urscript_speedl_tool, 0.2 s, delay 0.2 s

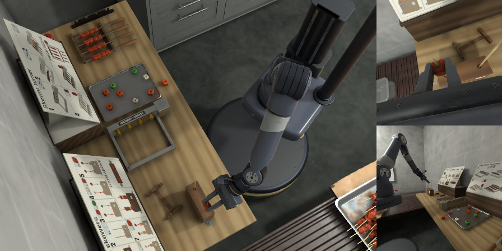R 92 1441 307, -65 69 -32, -45 0 90, 24. Base. Camera 1621, 1 92 39, 100 -2 0

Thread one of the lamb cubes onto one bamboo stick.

speedl(in_tool([-0.076, 0.000, 0.080, 0.00, 0.00, 0.00]), a=5)
rq_move(213)
set_base([0.000, 0.000, 0.00])
